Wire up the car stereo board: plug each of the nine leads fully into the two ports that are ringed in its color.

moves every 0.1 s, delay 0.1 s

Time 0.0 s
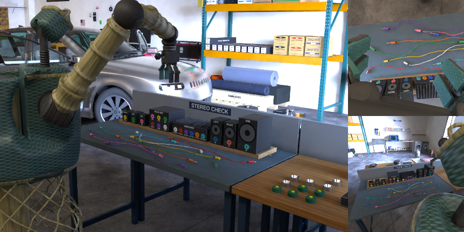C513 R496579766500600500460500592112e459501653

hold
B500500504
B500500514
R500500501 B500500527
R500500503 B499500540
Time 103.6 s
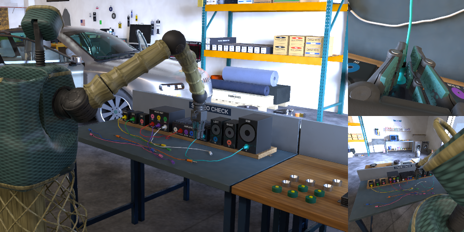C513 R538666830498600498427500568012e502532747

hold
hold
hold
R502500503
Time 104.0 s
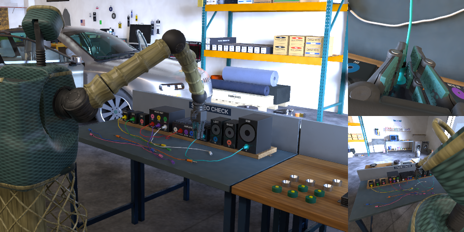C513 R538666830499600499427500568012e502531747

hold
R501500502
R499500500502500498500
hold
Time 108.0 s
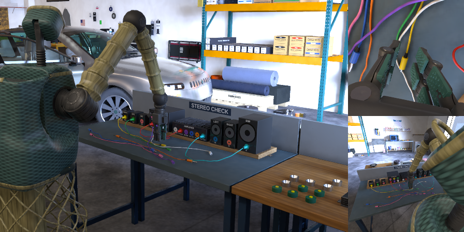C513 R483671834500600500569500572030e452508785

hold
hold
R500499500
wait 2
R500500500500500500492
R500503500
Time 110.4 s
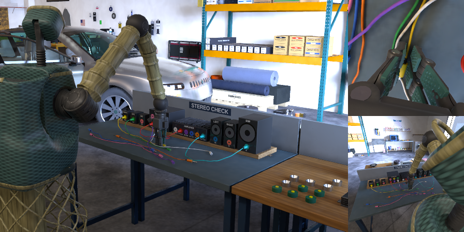C513 R484678835500600500567500574011e455513789

R496484512500488500500
R496482515500484500500
R496482516500483500500e503494491
R495483518500482500500
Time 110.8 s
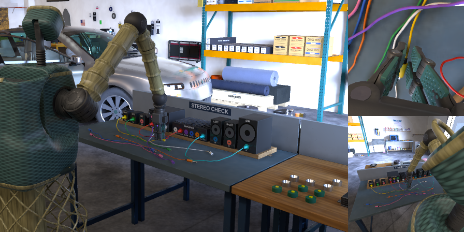C513 R482671840500600500552500585011e454510787

R494484519500481500500
R494486520500481500500
R494488521500482500500
R493490522500482501500
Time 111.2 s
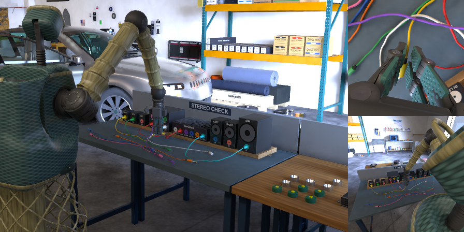C513 R480664849500600500526500597011e455508784

R494491523500481501500
R494492523501481500500
R493493523501482500500
R493492523500482500500e508507502
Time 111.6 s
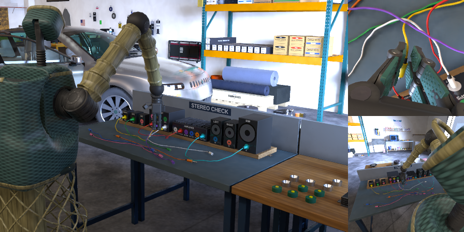C513 R477660859500600500498500600011e457510785

R493493523500482500500e509508502
R493493523501482500500
R493493524501481500500
R493492524500481500500
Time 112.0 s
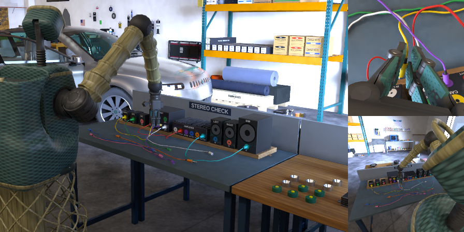C513 R474657869500600500470500595011e460513786

R493493523500482500500
R494494523500482500500
R494494523501482500500
R494496523501482500500
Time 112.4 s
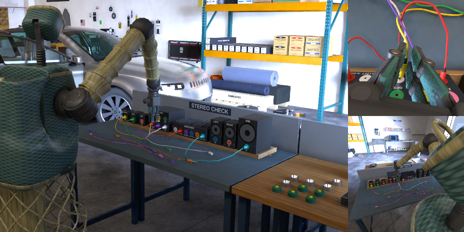C513 R471654879500600500445500583011e462517789

R495498521500484500500e509514507
R497502515500488500500
R500505507500493500500
R500503502501497500500
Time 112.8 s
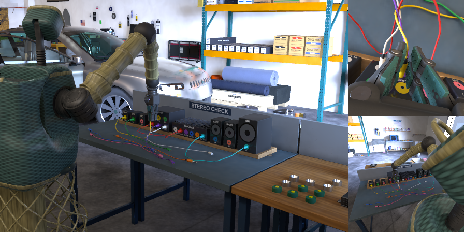C513 R470654887500600500428500570011e465523792

hold
hold
hold
R500500500
R500499502
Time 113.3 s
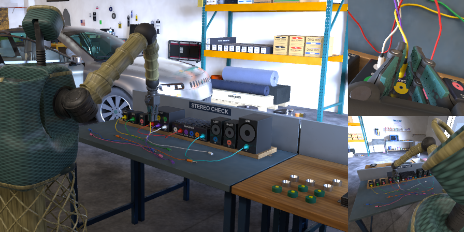C513 R470655887500600501427500569011e466524792

R500497504499499500500
R500497506
R500498506
R499498505
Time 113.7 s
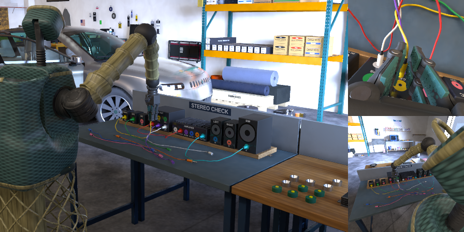C513 R470654889500600500427500568011e465524793

R500497505
R502498504
R503500504
R503500504
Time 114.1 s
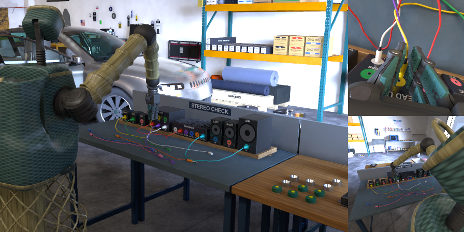C513 R470653891500600500427500568011e465525794

R503500504
R503499504
R505500505
R505500505
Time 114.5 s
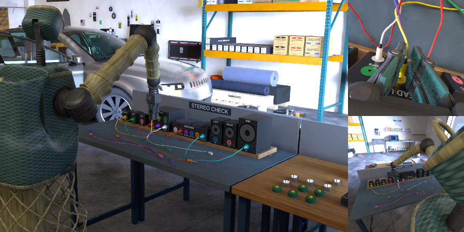C513 R472653892500600499427501568011e465527795

R504500505
R504500505
R505501506
R507501507
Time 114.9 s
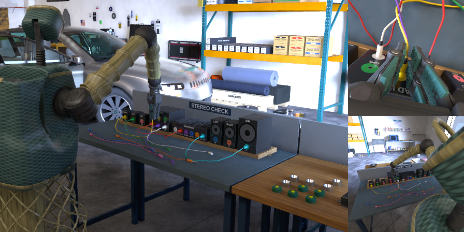C513 R472653893500600499427501568011e466528796

R508501509
R510501510
R511501512
R502502502500500500500
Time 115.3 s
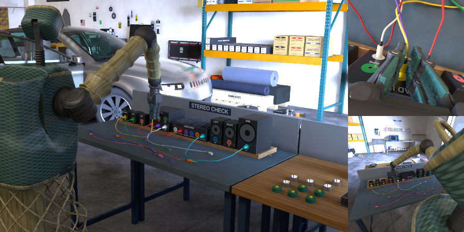C513 R472653893499600498427501568011e466529796

R502502502502500499500
hold
hold
hold
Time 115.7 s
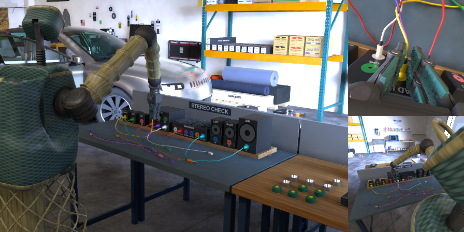C513 R472653893500600499427500568011e466528796

hold
R501501500501500499500
R500501499
hold
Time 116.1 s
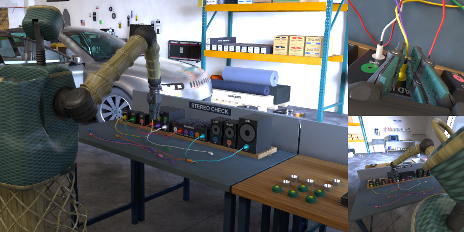C513 R472653893500600500427500568011e465527795

R499500499
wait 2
R499500499500500500518
hold
R500500499
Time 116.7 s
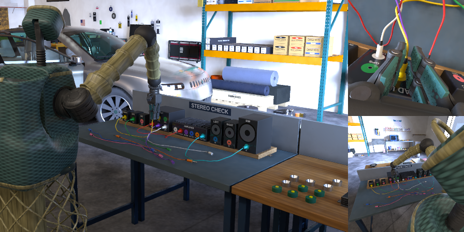C513 R472653893501600500427500568016e465526795

hold
R499498498
R498495495
R498491489500503500500
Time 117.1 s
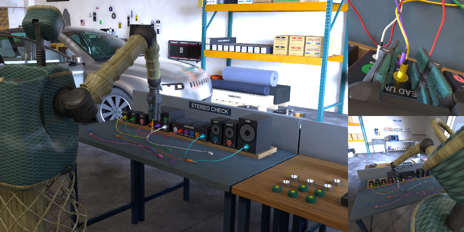C513 R472653892500600500427500568030e465526795

R498488481500507500500
R499488475500512500500
R502490471500516500500
R504494469500518501500e497481482
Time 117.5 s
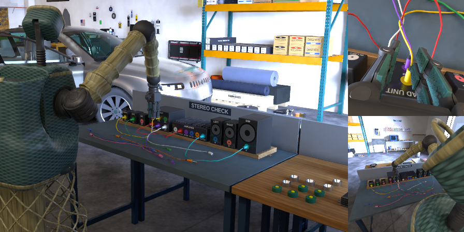C513 R472649885501600500434500575030e463519789

R506499468499519501500e498484483
R507502469499519500500e496486486
R507504470499519500500
R508505470500519500500
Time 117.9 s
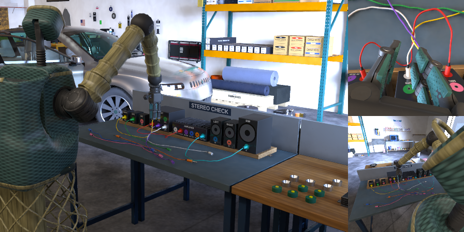C513 R474648871500600500458500591030e462511782

R508506470500519500500
R509508470499518500500
R509508471499518500500
R509509471500519500500
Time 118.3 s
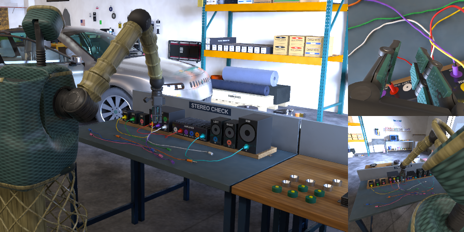C513 R478651858500600500485500599030e459506777

R509510471500519499500
R509510471499519499500
R509511472499519500500e500497496
R509513472500518500500
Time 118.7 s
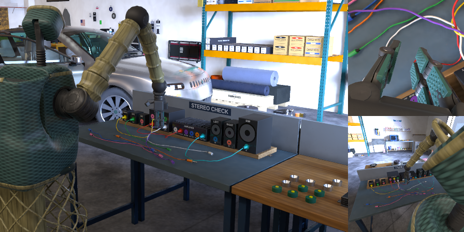C513 R482655845500600500514500599030e456503776

R509513472500519500500
R508513472499519500500
R508513473499519500500
R508515474500518500500
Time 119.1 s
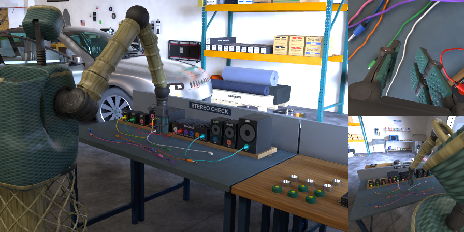C513 R486661833500600500542500591030e457503775

R508516473500518500500
R509516474500518499500
R507515476500518499500
R505513481500515500500
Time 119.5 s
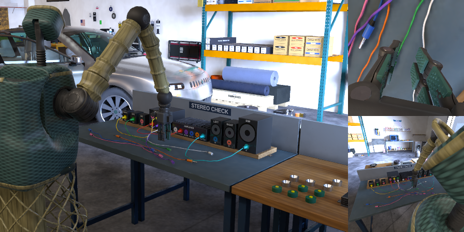C513 R490668821500600500566500575030e458504775

R504509486499510500500
R503505492499505500500
hold
hold
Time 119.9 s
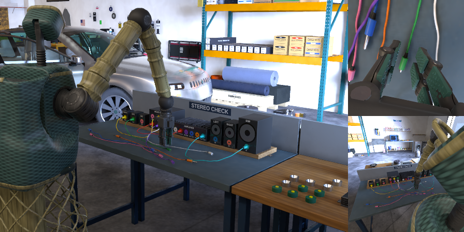C513 R492672815500600500577500564030e460506776

hold
hold
R500502500500500500492
R500506501
